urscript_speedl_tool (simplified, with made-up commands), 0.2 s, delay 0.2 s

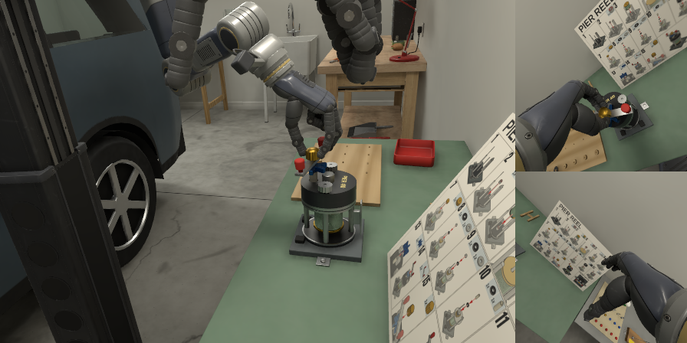R 1 40 257, 0 100 0, 100 0 -8, 96, tips 15 -12 123, 21 106 124, 4 106 125, -13 107 122, -28 104 102. L 78 251 626, 0 100 0, -96 0 28, 17, tips 15 -30 124, 24 -62 125, 6 -60 125, -10 -43 56, -22 -42 51. Base. Camera 1288, -3 42 91, 100 8 0

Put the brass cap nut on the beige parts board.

right: speedl(in_tool([0.000, 0.000, 0.000, 0.00, 0.00, 0.00]), a=5)
right: rq_move(0)
right: set_thumb([0.000, 0.000, 0.000])
right: set_index([0.000, 0.000, 0.000])
right: set_middle([0.000, 0.000, 0.000])
right: set_ring([0.000, 0.000, 0.000])
right: set_little([0.000, 0.000, 0.000])
left: speedl(in_tool([0.001, -0.002, -0.020, -0.01, 0.00, -0.49]), a=5)
left: rq_move(251)
left: set_thumb([0.000, 0.000, 0.000])
left: set_index([0.000, 0.000, 0.000])
left: set_middle([-0.004, -0.002, 0.005])
left: set_ring([0.000, 0.000, 0.000])
left: set_little([0.000, 0.000, 0.000])
set_base([0.000, 0.000, 0.00])
